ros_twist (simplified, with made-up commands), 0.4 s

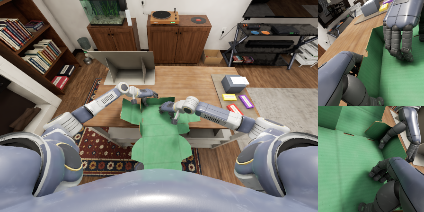R 389 -50 837, 0 0 -100, 55 84 0, 58, tips 15 9 124, 20 83 125, 4 82 125, -12 84 122, -27 87 109. L 484 50 846, -8 -27 -96, -46 86 -20, 61, tips 15 -8 124, 21 -84 126, 4 -84 125, -12 -85 122, -27 -87 110. Base. Head 0 60. Camera 71 -2 1484, 51 0 -86, 0 -100 0

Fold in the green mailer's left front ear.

right_twist: {linear: {x: 0.000, y: 0.020, z: 0.000}, angular: {x: 0.00, y: 0.00, z: -0.09}}
right_gripper: {position: 0.062}
right_thumb: {thumb_x: 0.000, thumb_y: 0.000, thumb_z: 0.000}
right_index: {index_x: 0.000, index_y: 0.000, index_z: 0.000}
right_middle: {middle_x: -0.001, middle_y: 0.005, middle_z: 0.000}
right_ring: {ring_x: 0.000, ring_y: 0.000, ring_z: 0.000}
right_little: {little_x: 0.000, little_y: 0.000, little_z: 0.000}
left_twist: {linear: {x: 0.009, y: 0.013, z: -0.001}, angular: {x: 0.02, y: 0.00, z: -0.08}}
left_gripper: {position: 0.068}
left_thumb: {thumb_x: 0.002, thumb_y: -0.001, thumb_z: -0.002}
left_index: {index_x: 0.000, index_y: 0.000, index_z: 0.000}
left_middle: {middle_x: 0.000, middle_y: 0.000, middle_z: 0.000}
left_ring: {ring_x: 0.000, ring_y: 0.000, ring_z: 0.000}
left_little: {little_x: 0.000, little_y: 0.000, little_z: 0.000}
cmd_vel: {linear: {x: 0.000, y: 0.000}, angular: {z: 0.000}}
head: {pan: 0.00, tilt: 0.00}
